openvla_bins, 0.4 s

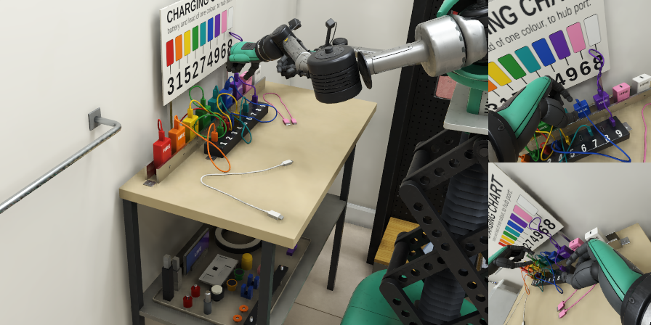R 125 -282 1773, -46 57 -68, -88 -18 44, 7, tips 15 31 124, 15 63 126, 6 44 74, -10 40 66, -21 39 60. L -10 -252 1617, -17 57 81, 86 49 -17, 13, tips 15 -27 125, 15 -66 126, 7 -44 74, -10 -40 66, -21 -39 60. Base. Camera 744, 4 -87 -50

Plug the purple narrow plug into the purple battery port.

128 128 128 128 128 128 19 128 128 128 128 128 128 128 128 128 128 128 128 128 128 128 103 135 143 128 126 129 32 128 128 128 128 128 128 128 128 128 128 128 128 128 128 128 128 128 128
